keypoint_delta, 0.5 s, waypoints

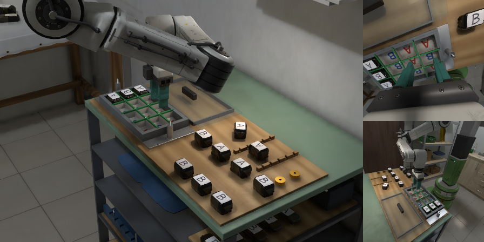R -60 767 1396, 0 100 0, 42 0 -91, 49. Base. Camera 871, 0 52 86, 100 -1 0

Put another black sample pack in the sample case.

R549500465539500504461499492
